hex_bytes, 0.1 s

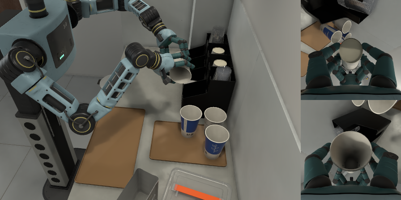R 116 563 799, 72 56 41, -64 77 8, 84, tips 19 -50 131, 19 50 131, -19 49 131, -19 -49 132. L 118 557 876, 54 51 -66, 64 -77 -7, 47, tips 19 32 131, 19 -31 131, -19 -33 131, -19 33 131. Base. Camera 855, 0 67 74, 100 0 0

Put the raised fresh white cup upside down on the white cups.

800800800800800800259800800800800800800800800800800800800800800800800800800999800800800800800800800800800800800800800800800
